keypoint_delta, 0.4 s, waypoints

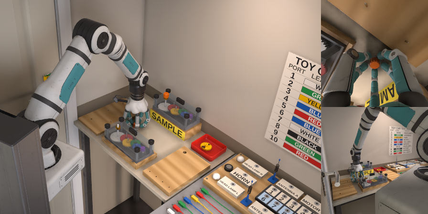R -37 1111 1431, -1 100 0, 90 1 43, 36, tips 0 -26 146, 24 -9 146, 15 21 146, -15 21 146, -25 -8 146. Base. Camera 1928, 4 58 82, 100 -7 0

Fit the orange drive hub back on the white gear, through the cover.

R500501500508500504492499496t500505500i495502500m496495500r503495500l506502500
